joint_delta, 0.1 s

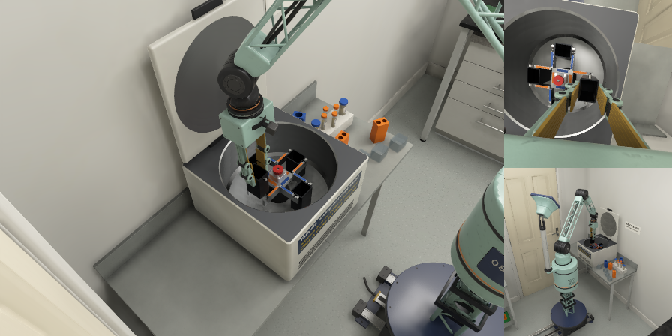R joints 64 40 103 3 40 24, 372 -666 293, 0 7 -100, 100 -1 0, 43. Torso joints 237. Base. Camera 875 -159 1167, -45 -46 -77, -66 74 -6

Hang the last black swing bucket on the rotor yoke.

R500500501501498499491 B500500500
